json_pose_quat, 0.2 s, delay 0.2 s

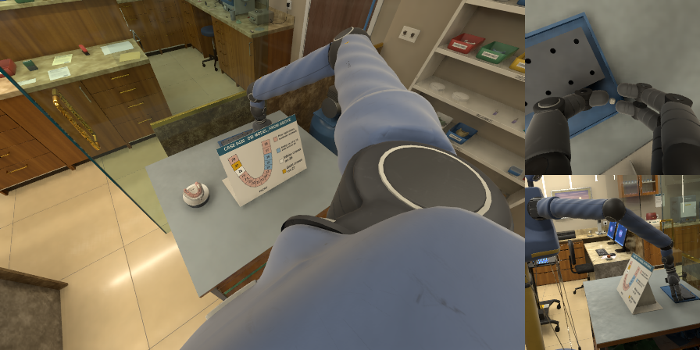R 756 -735 892, 8 -30 -95, -67 -73 17, 11, tips 0 -17 158, 15 16 160, -15 16 160. Base. Head -45 52. Camera 110 -64 1726, 43 -43 -79, -71 -71 0
{"arm": {"position": [0.756, -0.735, 0.892], "rotation": [0.125, 0.925, -0.347, 0.092], "gripper": 0.011, "thumb": [0.000, -0.017, 0.158], "index": [0.015, 0.016, 0.160], "middle": [-0.015, 0.016, 0.160]}, "base": [0.000, 0.000, 0.000], "head": [-0.787, 0.906]}

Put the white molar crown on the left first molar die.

{"arm": {"position": [0.756, -0.734, 0.891], "gripper": 0.000, "thumb": [0.000, -0.010, 0.158], "index": [0.015, 0.008, 0.160], "middle": [-0.015, 0.009, 0.160]}}
